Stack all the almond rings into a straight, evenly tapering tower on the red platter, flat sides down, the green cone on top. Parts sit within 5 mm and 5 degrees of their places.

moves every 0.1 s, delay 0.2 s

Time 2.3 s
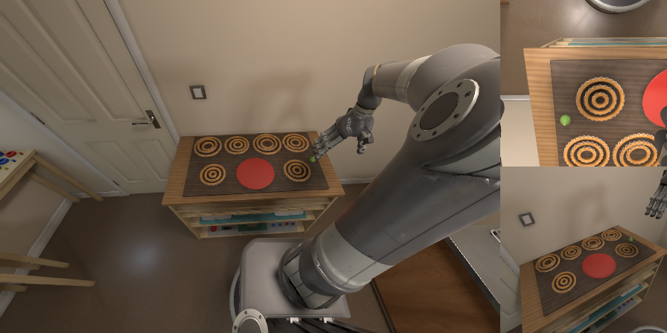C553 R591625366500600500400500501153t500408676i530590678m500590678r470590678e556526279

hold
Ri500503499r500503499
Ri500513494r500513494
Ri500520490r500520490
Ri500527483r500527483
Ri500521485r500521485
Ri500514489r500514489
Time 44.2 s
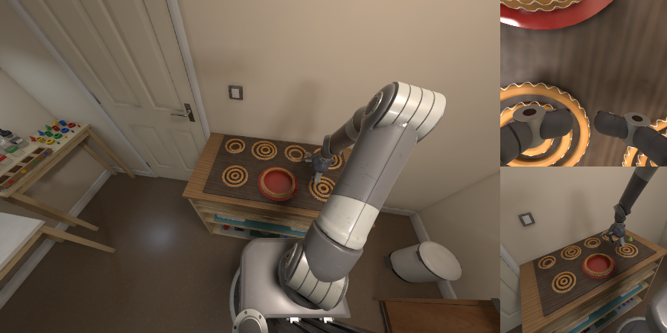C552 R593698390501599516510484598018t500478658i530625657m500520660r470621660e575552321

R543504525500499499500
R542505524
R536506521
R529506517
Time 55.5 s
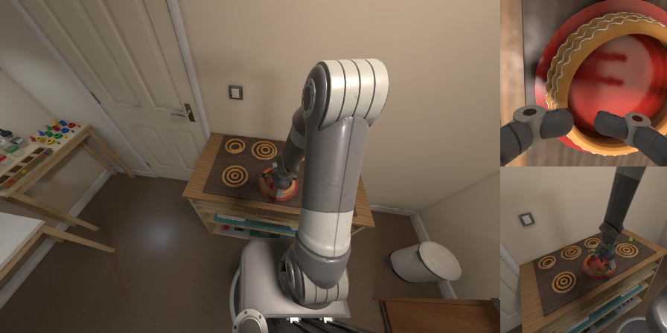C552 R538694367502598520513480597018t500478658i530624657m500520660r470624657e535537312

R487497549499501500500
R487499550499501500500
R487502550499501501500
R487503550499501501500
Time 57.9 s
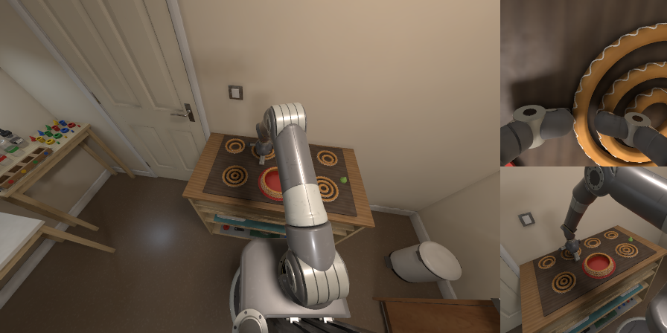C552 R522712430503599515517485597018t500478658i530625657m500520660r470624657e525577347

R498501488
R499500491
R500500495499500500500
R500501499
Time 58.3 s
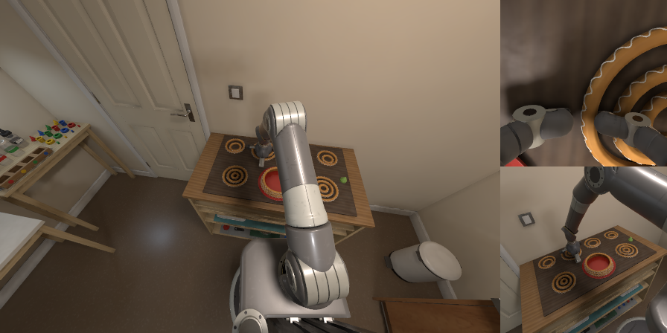C552 R521713426503599515517484597018t500478658i530625657m500520660r470624657e525575346

R500502502
R501503504
R501502503
hold
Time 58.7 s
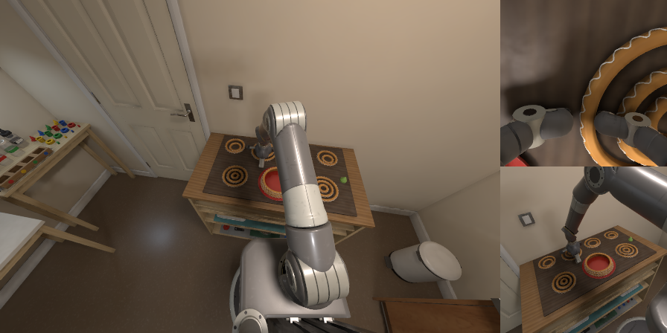C553 R521714426503599514517485598018t500479658i530625657m500520660r470624657e525575346

hold
Rt500504500m500495500
hold
Rt500504500m500495500
Rt500503501m500499500
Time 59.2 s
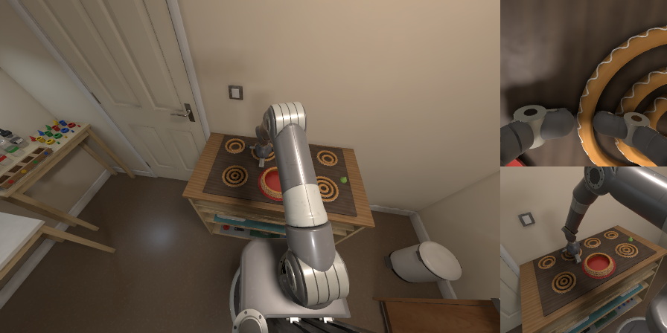C552 R521714426502599514517486598014t500480657i530625657m500518660r470624657e525576347

Rt500503501m500501500
Rt500503500
Rt500500499m500497498r500500501
Rt500501498i500496504m500494497r500498502
Rt500501499i500494505m500494498r500495504
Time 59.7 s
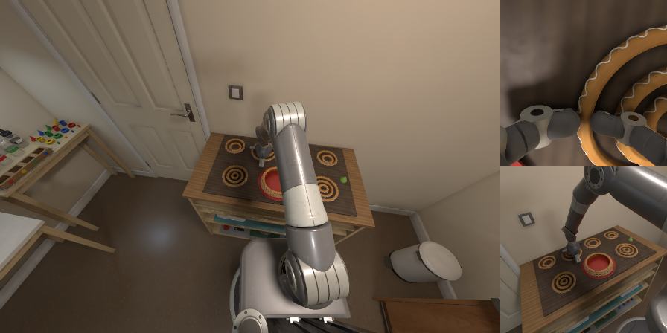C552 R521714426503599514517485598009t500485658i530625657m500516660r470624657e525576347

R500500501i500494505r500493506
Rt500502499r500494505
R500500500t500503499i500495504m500494498r500494505
Rt500504498i500494504m500494497r500494505
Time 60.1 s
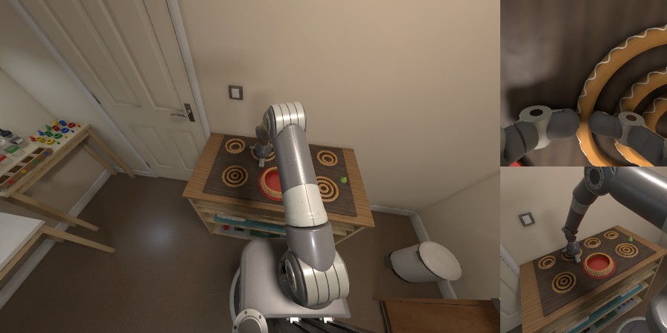C552 R521714427503599514517485598007t500484657i530619662m500514660r470619661e525576347

Ri500494504m500493497r500494504
R500500500498500501500t500505497i500495503m500492496
R500499501497500501500i500495503m500491496
R501499502497501501500t500506497i500495503m500490495r500495503
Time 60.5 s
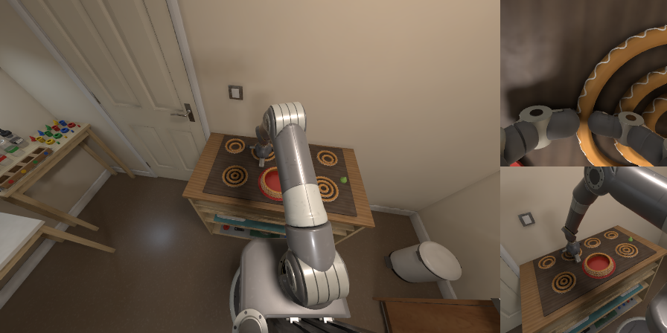C552 R521714426502599514517486598007t500484657i530612666m500514660r470612667e525576347

R500499502496500501500i500495503r500494504
R500499502495500501500t500507496i500495503m500489494r500493504
R500500502495500501500t500508496i500495503m500488494r500493505
R500501502494500501500i500495503m500487493r500493504
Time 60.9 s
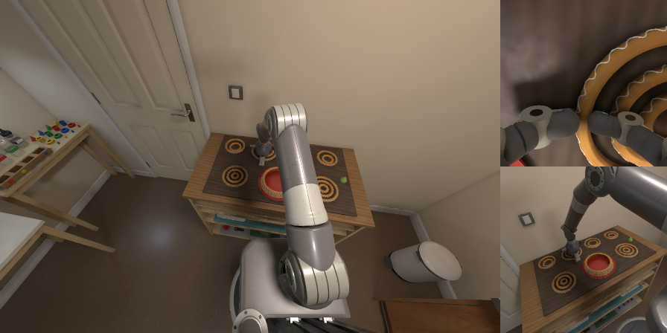C552 R521713427501600510517490598007t500484658i530608669m500514660r470610668e526577348

R501501502494500501500t500509495i500495503r500492505
R501502502494500501500i500494503m500485492
Rt500510495i500494503r500492505
Rt500510494i500494503m500484491r500492504
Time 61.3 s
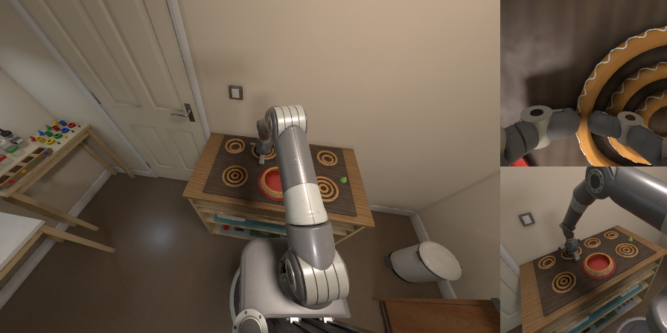C552 R521711429501600506517494598006t500484658i530604672m500514660r470607670e527579349

R500505499t500511494i500494503
hold
Ri500494503m500483490r500491504
hold
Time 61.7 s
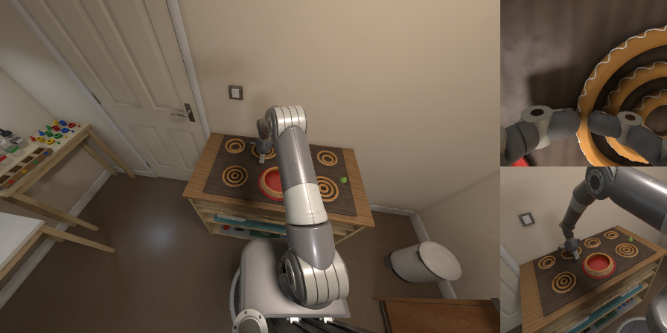C552 R521711429501600505517495598006t500484658i530601673m500514660r470605671e527580349

R500505499
R500503499i500494503r500494503
R500500499
R501497499498500500500
R501494499500500500500
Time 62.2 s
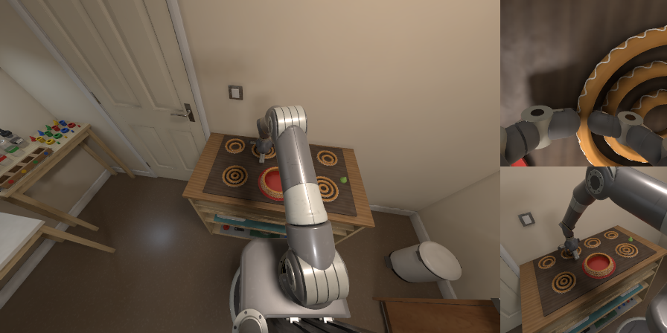C552 R521710429501600505517495598006t500485658i530600673m500514661r470603671e527580349

R500491499502500500500r500495503
R500488500504500500500
R500487500505500499500i500499501r500496502
R500485499506500499500
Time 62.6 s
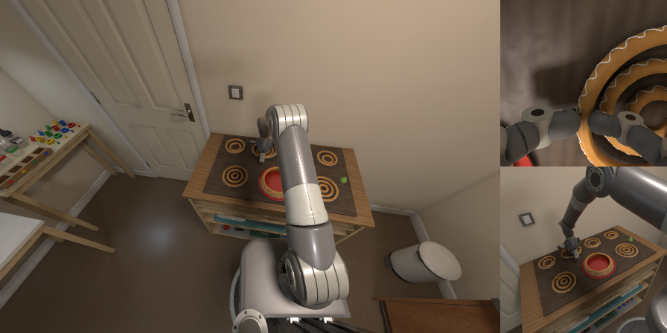C553 R521708429501600506517494598006t500485658i530596676m500514661r470598674e527577348

R499485499506500499500
R501485495504500499500
R503486488502500499500
R506487477502500499500
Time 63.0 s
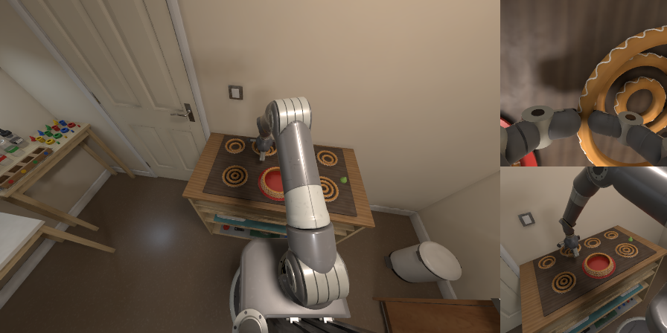C552 R521702429502599515517485597006t500485658i530595676m500514661r470595676e526570344

R508489466502500500500
R510492458502500500500
R512493453
R513494450
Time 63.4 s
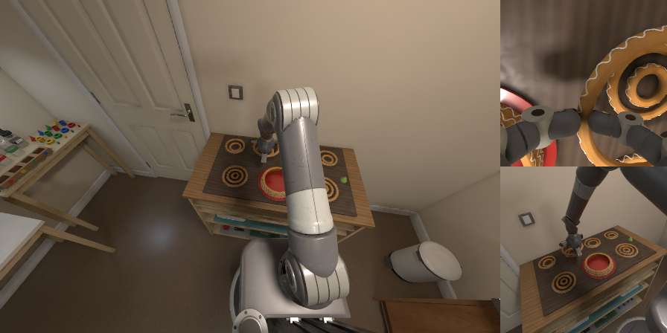C553 R524696419503598518517482597006t500485658i530595677m500514661r470595676e526559336

R513494448500500500500
R513495448
R512496449
R512498451
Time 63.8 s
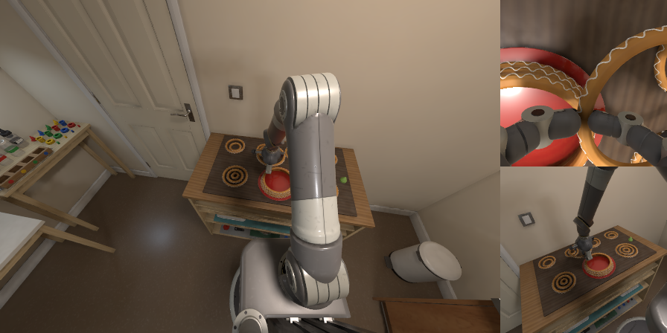C553 R529694398503598520517480596006t500485658i530595677m500514661r470594676e529547325

R512499452
R510500457
R508502464
R506505474
